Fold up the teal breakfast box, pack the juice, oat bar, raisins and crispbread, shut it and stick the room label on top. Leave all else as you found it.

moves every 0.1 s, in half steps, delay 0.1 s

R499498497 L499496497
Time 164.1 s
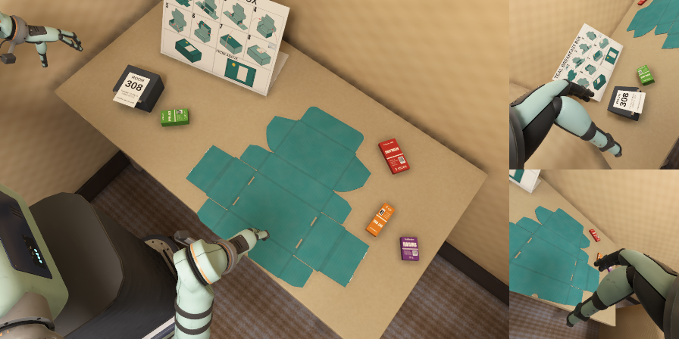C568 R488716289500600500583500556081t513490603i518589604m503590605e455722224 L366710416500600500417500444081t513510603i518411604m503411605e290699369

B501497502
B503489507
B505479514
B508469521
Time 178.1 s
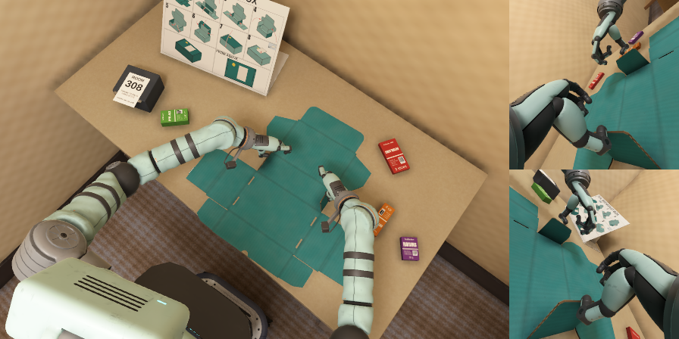C568 R545763342489594533469465588029t513511590i513568591m505537563e547730236 L510763366534594501406534499028t512489590i513432591m505463563e408728334

R485502381495480497500 L393502445501518507500
R482506379493480496500 L393506440501518507500
R478514382494484499500 L399514439498516508500
R474520387495490502500 L403520434497512505500
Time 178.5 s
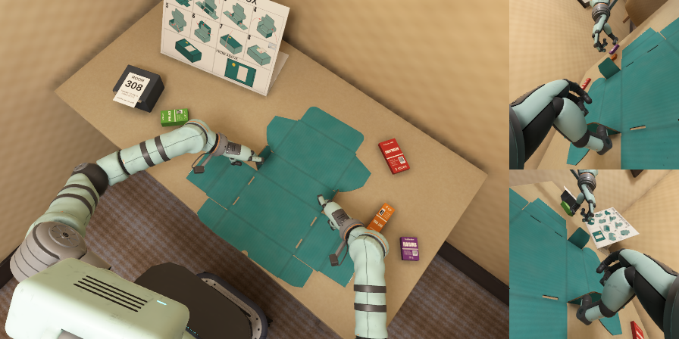C568 R542763318488595527456470585029t513511590i513568591m505537563e553731215 L488763356530595498405530511028t513489590i513432591m505463563e386729332

R466528387496494500500 L408526430496508503500
R460532391497496501500 L412532425
R463538404 L421538430
R468544420 L437544442
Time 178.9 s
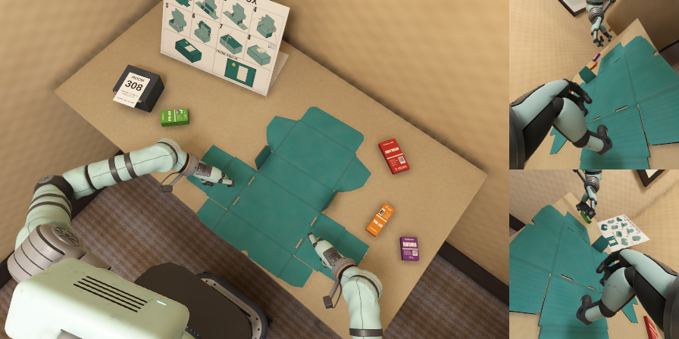C568 R535769294487596525452472583029t513511590i513568591m505537563e550731192 L467769341527596496405528516028t513489590i513432591m505463563e366729323

R482552451e464516460 L461552465
R493554483 L486554488
R499534497 L496534498
hold
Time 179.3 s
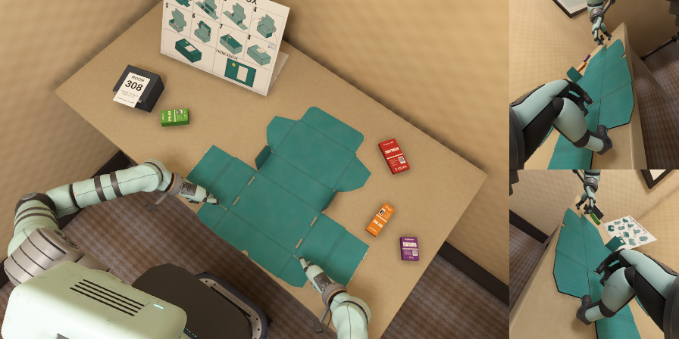C568 R531780282486596524452472583029t513511590i513568591m505537563e543734183 L458780333527596495405528517028t513489590i513432591m505463563e359731314

R499498497
R497496496
hold
hold
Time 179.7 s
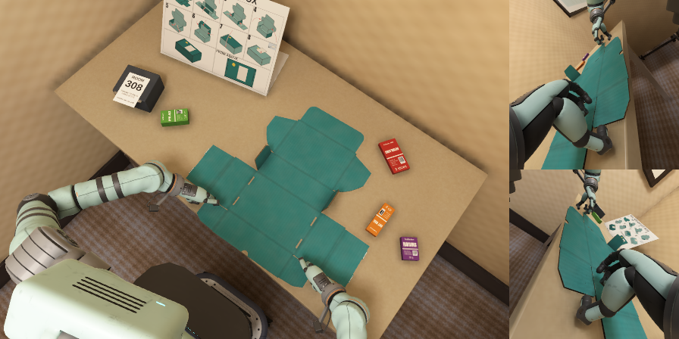C568 R531781282486596524452472583029t513511590i513568591m505537563e543734182 L458781333527596495405528517028t513489590i513432591m505463563e359732313

L500498500
hold
L501498498
hold
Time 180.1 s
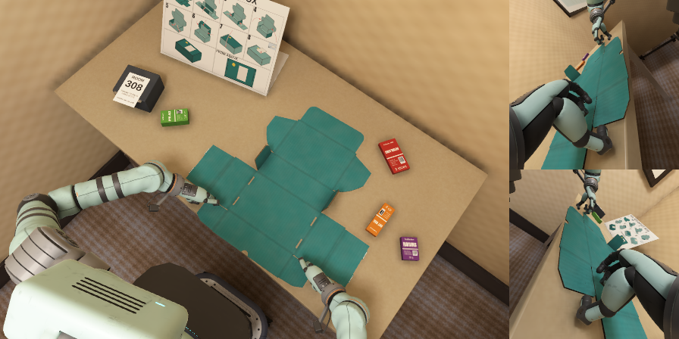C568 R531781282486596524452472583029t513511590i513568591m505537563e543734183 L458781333527596495405528517028t513489590i513432591m505463563e359732313

hold
hold
Re513490502
Re538468503
Re554452509
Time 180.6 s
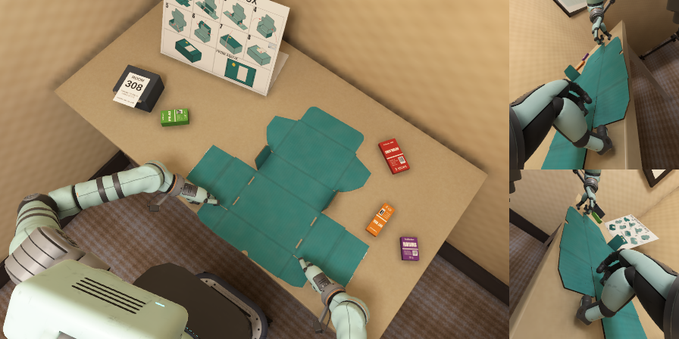C568 R531781282486596524452472583029t513511590i513568591m505537563e544733183 L458781333527596495405528517028t513489590i513432591m505463563e359732313

Re554448513
R500498500e546452516 L498498499
R500504500e525476512 L500504500
R499510502e505498509 L503510499
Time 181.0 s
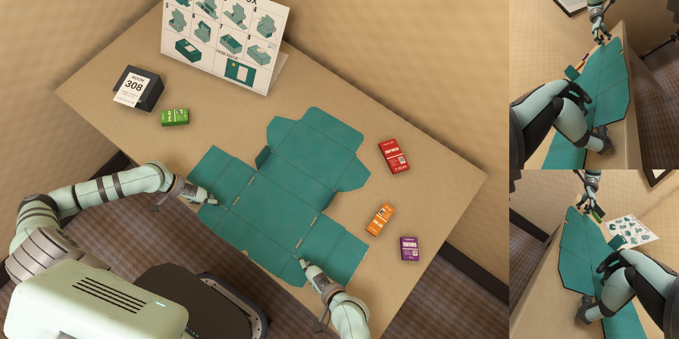C568 R531781282486596524452472583029t513511590i513568591m505537563e555723185 L458781333527596495405528517028t513489590i513432591m505463563e359732313

R495510502 L504510497
R491504505 L505506494
R488504505t501500500 L509504491
R487504509 L512502490
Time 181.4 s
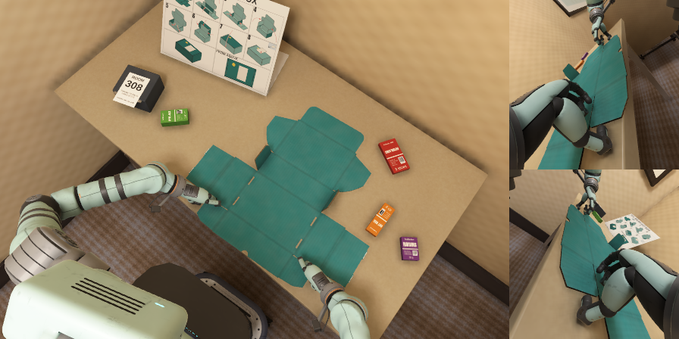C568 R530783283486596524452472583028t512511590i513568591m505537563e555723187 L459783333527596495405527517028t513489590i513432591m505463563e361733313

R490500506 L510500494
R494498504 L506498496t501501500
R494496504t503500500 L504496496t502500500
R495494502 L504494497t502499500
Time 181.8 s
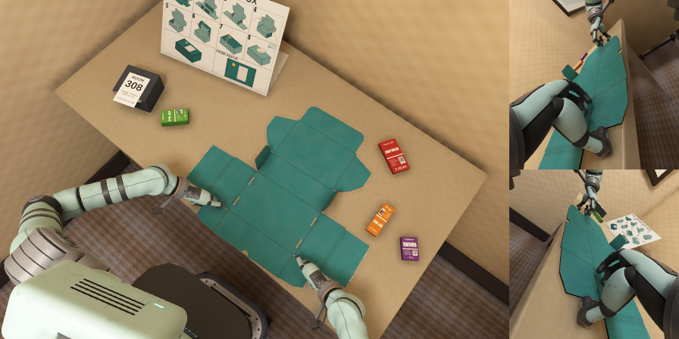C568 R529783284486596523452473583029t511510591i513568591m505537563e555723188 L460783332526596495405527517030t512490591i513432591m505463563e362733313

R495490502 L504490497
R495486502t503502500 L503486495
R493482501t503503499 L503482495t503497499
R493480501 L505480494
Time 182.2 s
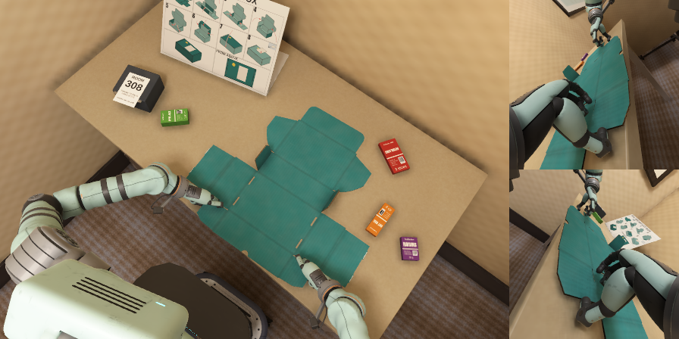C568 R529782284486596524452473583031t512509591i513568591m505537563e556723188 L461782332527596495405527517031t512491591i513432591m505463563e361733313

R489476504t503504499 L508476493t503496498
R488472505t503504498 L511472492
R485472508 L513470491t504495498
R481474511t504505498 L515472487
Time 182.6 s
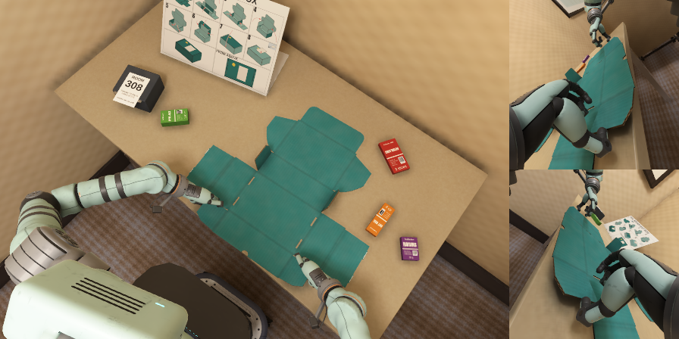C568 R528777285486596524452473583030t512509591i513568591m505537563e557720187 L461777331526596495405527517030t512491591i513432591m505463563e361731315

R480476513 L519476485
R478478514 L521478484
R474480516 L524482483t504497499e515516496
R472484520 L527486482499498497500
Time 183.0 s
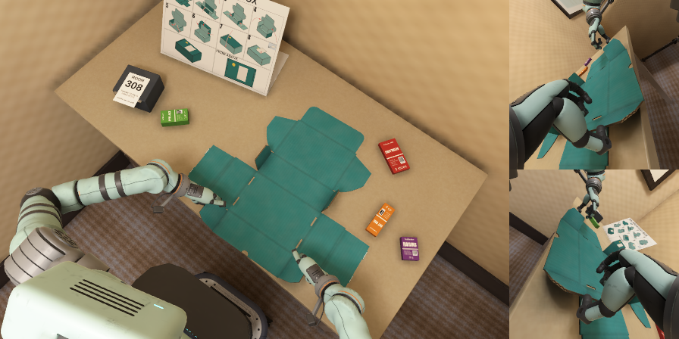C568 R525771287486596523451473583027t513513590i513568591m505537563e559719189 L464771329526596495405527517027t512488590i513432591m505463563e362730317

R468492524504508502500t503500500 L536492478500494496500t503499500
R462502528505514503500 L542500474498488495500t503501500
R457512532505516503500t502497501 L546512471498484495500t502503501
R458522535505518503500t502494502 L546522474499482493500t502505502
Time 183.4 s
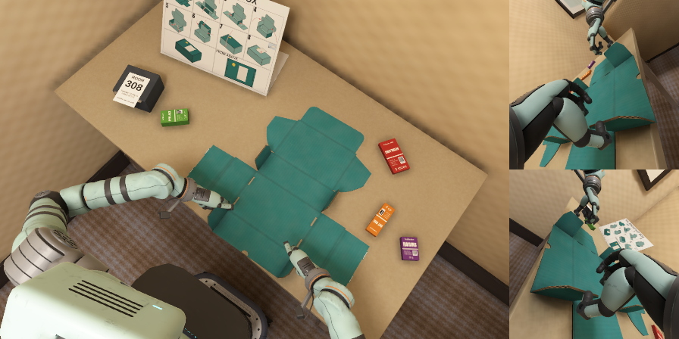C568 R519767291487596526456471585023t514517588i513568591m505537563e556724192 L471767324528596496405528513023t514483588i513432591m505463563e366734316

R463526533507520504500t500490503 L545526477500480491500t500510502
R465510530509518504500t499494501 L540508477501480489500t499505501
R466510523510518503500 L532508476502482492500t498503500
R469514518508516502500t499498500 L529516477501486494500t498502500
